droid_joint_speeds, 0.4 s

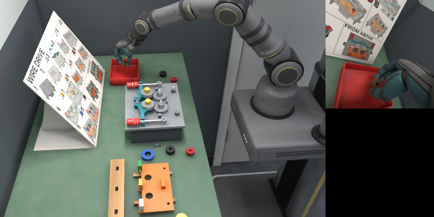R joints 6 38 -27 85 12 25 10, 567 -254 885, 0 1 -100, 75 -66 -1, 21, tips 13 22 104, 20 55 105, 5 56 105. Torso joints 485. Base. Camera 507 832 1583, -6 -75 -66, -100 8 0

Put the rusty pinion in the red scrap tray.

[0.00, 0.01, 0.00, 0.01, 0.00, -0.02, 0.02, 0.92, -0.002, -0.015, 0.008, -0.001, 0.005, 0.003, 0.001, 0.005, 0.004, 0.000, 0.000, 0.000, 0.000]
